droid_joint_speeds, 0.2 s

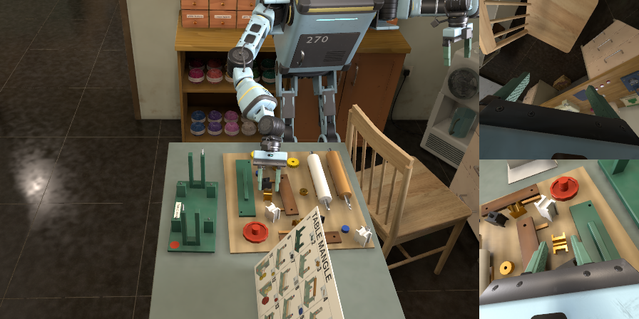R joints 98 36 -89 53 -131 39 51, 772 -387 46, 70 -15 -70, -20 -98 0, 45. L joints 132 73 -81 121 -92 104 -109, 443 385 311, 31 15 -94, -42 91 1, 110. Torso joints 422. Base. Camera 1855 -695 1128, -74 14 -65, 16 99 4

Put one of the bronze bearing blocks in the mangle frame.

[-0.07, -0.05, 0.01, -0.10, -0.04, -0.09, 0.04, 0.59, 0.00, 0.00, 0.00, 0.00, 0.00, 0.00, 0.00, 0.00, 0.000, 0.000, 0.000, 0.00]
